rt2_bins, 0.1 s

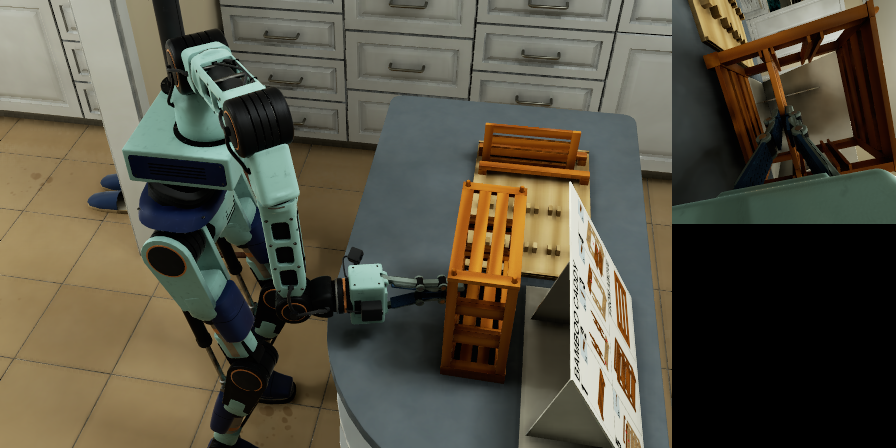R 546 -255 92, 97 25 0, 0 -1 100, 7. Base. Camera 577 -1245 1130, -17 72 -67, 98 20 -4

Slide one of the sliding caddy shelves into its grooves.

0 128 128 128 128 128 128 212 128 128 128
